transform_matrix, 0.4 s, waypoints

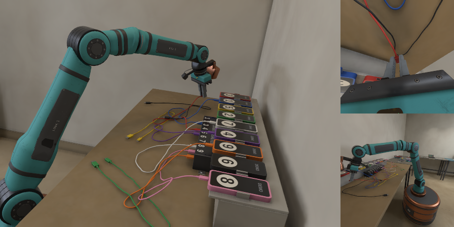R 776 534 92, 28 17 -94, -50 87 0, 11. Camera 494 -807 513, 8 92 -37, 99 -5 10
matrix: -0.819 -0.498 0.284 0.776 -0.470 0.867 0.165 0.534 -0.329 0.002 -0.944 0.092; gripper: 0.011

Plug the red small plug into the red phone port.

matrix: -0.935 -0.008 0.354 0.785 -0.006 1.000 0.005 0.518 -0.354 0.002 -0.935 0.129; gripper: 0.000
